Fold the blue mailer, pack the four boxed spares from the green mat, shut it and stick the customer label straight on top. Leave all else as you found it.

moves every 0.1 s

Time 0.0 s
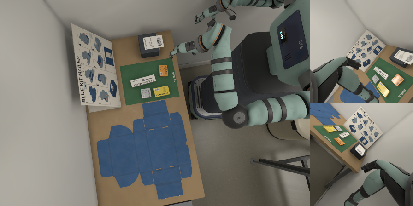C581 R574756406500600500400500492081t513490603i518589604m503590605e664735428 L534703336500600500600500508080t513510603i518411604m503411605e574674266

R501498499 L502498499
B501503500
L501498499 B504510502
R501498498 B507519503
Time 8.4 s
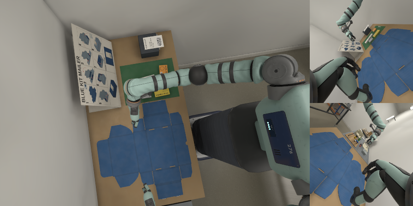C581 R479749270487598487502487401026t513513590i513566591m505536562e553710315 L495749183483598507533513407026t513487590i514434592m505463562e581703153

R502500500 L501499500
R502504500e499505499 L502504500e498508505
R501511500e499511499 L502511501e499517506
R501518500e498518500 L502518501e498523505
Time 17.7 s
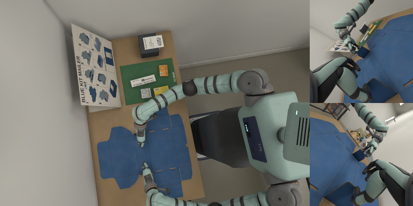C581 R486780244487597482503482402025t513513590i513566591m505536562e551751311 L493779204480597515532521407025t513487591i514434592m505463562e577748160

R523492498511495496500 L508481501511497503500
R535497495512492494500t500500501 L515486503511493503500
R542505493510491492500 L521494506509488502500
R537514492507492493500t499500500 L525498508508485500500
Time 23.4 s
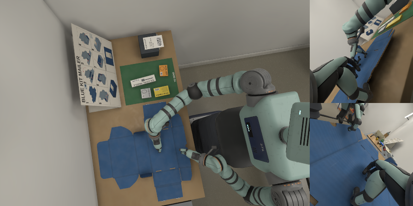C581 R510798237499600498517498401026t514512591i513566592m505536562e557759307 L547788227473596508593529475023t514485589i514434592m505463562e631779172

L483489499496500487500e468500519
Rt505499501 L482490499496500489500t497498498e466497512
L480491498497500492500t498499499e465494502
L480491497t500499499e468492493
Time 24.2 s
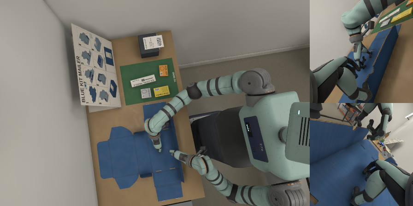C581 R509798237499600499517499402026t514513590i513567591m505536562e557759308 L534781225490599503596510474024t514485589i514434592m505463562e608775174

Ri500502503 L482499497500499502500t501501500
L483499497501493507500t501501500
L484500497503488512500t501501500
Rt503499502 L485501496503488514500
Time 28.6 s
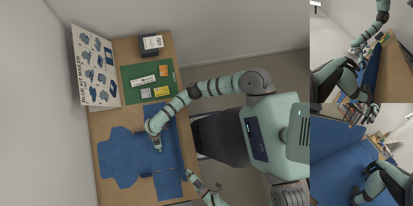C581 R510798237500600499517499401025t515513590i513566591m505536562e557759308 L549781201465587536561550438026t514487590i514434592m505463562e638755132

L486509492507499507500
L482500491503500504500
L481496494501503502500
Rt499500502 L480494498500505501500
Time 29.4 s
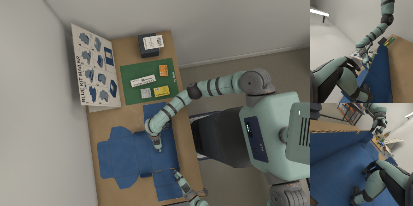C581 R510798237499600499517499401025t515513590i513565591m505536562e557759308 L534780199465581547548559435026t514488591i514434592m505463562e624754133

Ri499502503 L487496520500513500500
Rt498501502 L493496523500513500500
L500497525500513500500
L505499525499513500500t499498499
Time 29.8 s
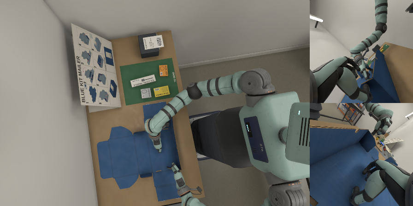C581 R510798237500600499517499401025t515513590i513566591m505536562e557759308 L531779209475581554534559427026t513488591i514434592m505463562e613756137

L508500523500511500500
L511502519500509499500
L512504516500507499500t501499500
Rt497500502 L509503510500504500500t501500500
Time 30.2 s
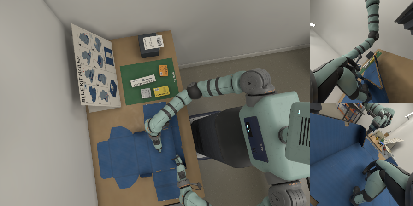C581 R510798237500600499517499401025t515513590i513566591m505536562e557759308 L536780218483581556524559423025t512486590i514434592m505463562e609757139

L499499498500499500500
L491495488500494500500t501500500
L490493482500491500500
L494493480499490499500t501501501
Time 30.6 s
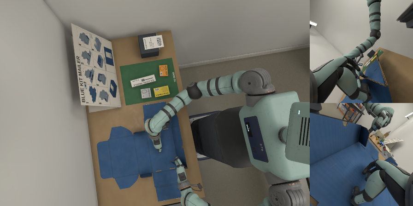C581 R510798237500600499517499401025t515513590i513566591m505536562e557759308 L535778214479581555529559424025t513486590i514434592m505463562e612756138

L499492480497489498500
L504490483494489497500
L507487487492491496500
Rt496500502 L505489486491495495500
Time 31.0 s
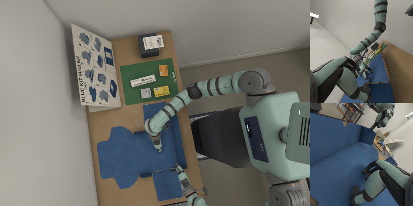C581 R510798237500600499516499401025t515513590i513566591m505536562e557759308 L536774206475586544543551425026t513487591i514434592m505463562e616748129

L493498472490502494500
Rt496499502 L482506459489509494500
L479509455489512495500
L482512456489513495500
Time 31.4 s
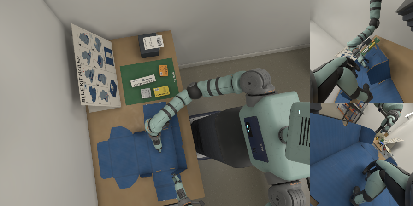C581 R510798237500600499516499401025t514513590i513566591m505536562e557759308 L532776189485594532538535415026t514487591i514434592m505463562e610739125

L487518457488513495500
L491524459487512496500
L493527463488511497500
L494527470490510497500
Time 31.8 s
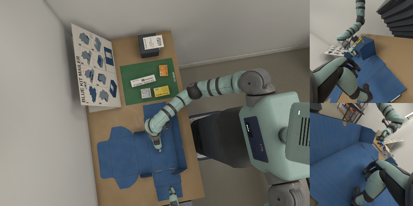C581 R510798237499600499517499401025t512513590i513565591m505536562e557759308 L528786170496598517523518404026t514487591i514434592m505463562e603737127

Rt499499502i500503503 L495528482492507498500
L496524492
Rt500499502 L498513498
hold
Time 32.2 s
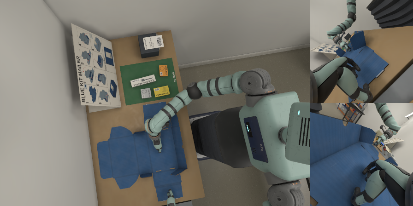C581 R510798237499600499517499401025t512513590i513566591m505536562e557759308 L527795165498599511517511402026t514487591i514434592m505463562e599739131

L499500501
Rt501499502
L499501501
Rt501498502 L498504501
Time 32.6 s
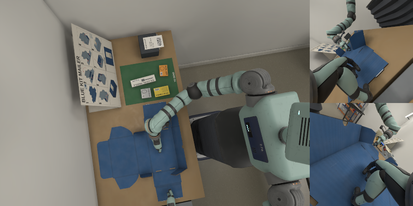C581 R510798237499600499517499401025t512513590i513566591m505536562e557759308 L527796165498599511517511402026t514487591i514434592m505463562e599739131

Ri499503503 L498506501
L499506501499501500500
Rt502498502 L499504502
L498502504
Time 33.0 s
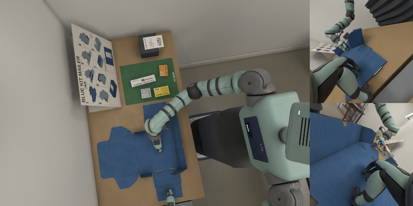C581 R510798237499600499517499401025t512513590i513566591m505536562e557759308 L527798165498599510516510402025t514487591i514434592m505463562e598741132

L498501506
L498501507
Rt503498502 L498501506t499500500
L499501505
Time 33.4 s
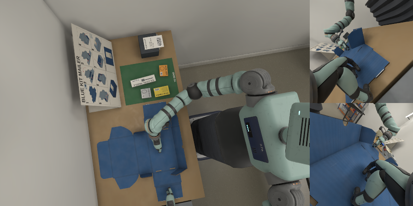C581 R510798237499600499517499401025t512513590i513566591m505536562e557759308 L526798167498600509517510402027t514488591i514434592m505463562e598741132

Ri499504504 L499500505502500500500
L499498504504500500500
L499496503507500501500
Rt504498503 L499495503511500501500t499497499
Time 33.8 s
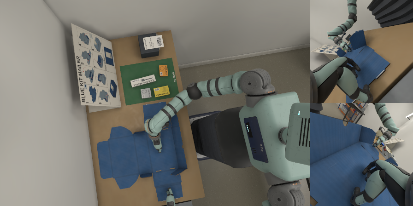C581 R510798237499600499517499402025t513513590i513565591m505536562e557759308 L526797167497598517517517403028t513489591i514434592m505463562e598742132

L499494502513500502500
L499493501515500503500
Rt504498502 L499492501516500502500t500496498
L499491502516500502500t500496498
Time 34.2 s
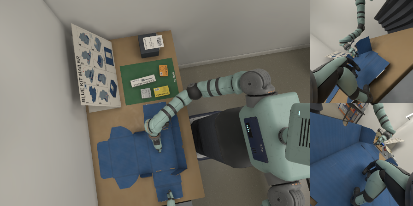C581 R510798237499600499518499402025t513513590i513565591m505536562e557759308 L526794166494592539516539409027t513489591i514434592m505463562e599745134

Ri499505503 L499489502515500503500e499511509
L499488503515500503500t501495498e499512510
L499486504514501502500e498511510
Ri498506504 L499484506513501501500e498510509
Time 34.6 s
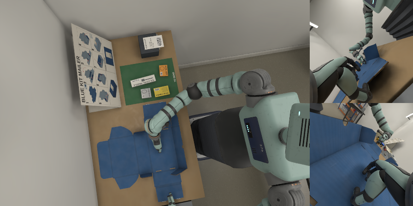C581 R510798237499600499518499402025t513513590i513565591m505536562e557759308 L526788167490582557514558420024t514485590i514434592m505463562e599749137

L498481508511500501500e500508507
Rt505498503 L498478511506500501500e503507504
L498477514t501500500e505506503
L497476518500500500500e504507505
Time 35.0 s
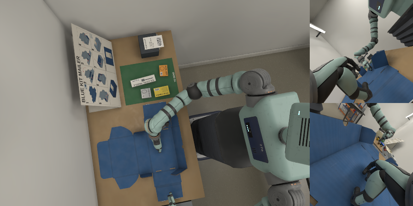C581 R510798237499600499518499402025t513513590i513566591m505536562e557759308 L526778171489577563513564424023t514484589i514434592m505463562e600751139

L496475520498500499500t499502501e502505503
L495477524496500499500t499502501
L494480528494500499500t499502501
L494485531493500499500
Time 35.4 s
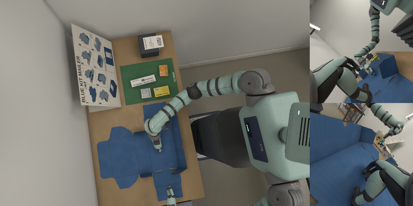C581 R510798237499600499518499402025t513513591i513566591m505536562e557759308 L524769182491582556514557419025t513486590i514434592m505463562e600752140

L494491533491500499500
L494495535489500498500
Rt505497502 L493499535488500498500
L494503532487500498500
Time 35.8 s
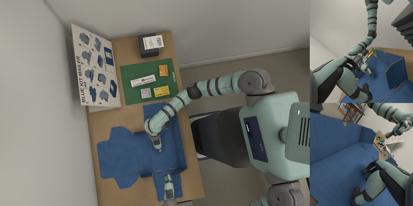C581 R510798237499600499518499402025t513513590i513566591m505536562e557759308 L521769197493591541515542410025t513487590i514434592m505463562e595751142

L495504529488500498500
L495503524491500499500
Ri499506504 L497502513495500500500
L501502493503500501500
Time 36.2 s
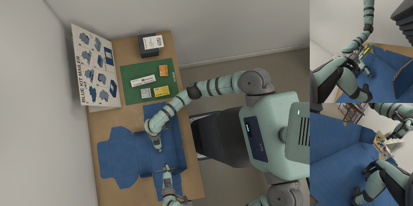C581 R510798237500600499518499402025t513513590i513566591m505536562e557759307 L520770204494595531516532406025t513487590i514434592m505463562e590750145

L503503478511500501500
Ri498506504 L504503471514500502500
L504503471513500502500
L504504473513500502500
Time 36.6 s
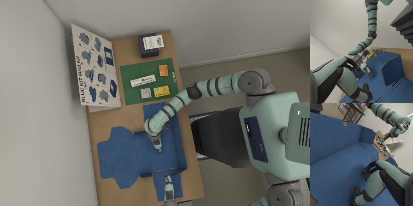C581 R510798237499600499518499402025t513513590i513566591m505536562e557759308 L522772192492587549514550415025t513487590i514434592m505463562e596753143

L504502473513500502500
L504499472511500501500
Ri498507504 L504494471508500501500
L504486470504500500500
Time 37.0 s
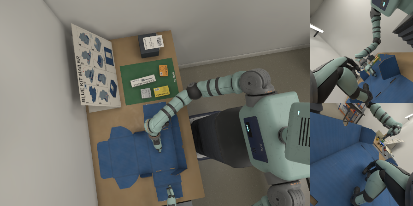C581 R510798237500600499518499402025t513513590i513566591m505536562e557759308 L524770179489578562513563423025t513487590i514434592m505463562e600753141

L503479472501500500500
L503474475499500500500
L502474480498500499500
Rt505496503 L501485490
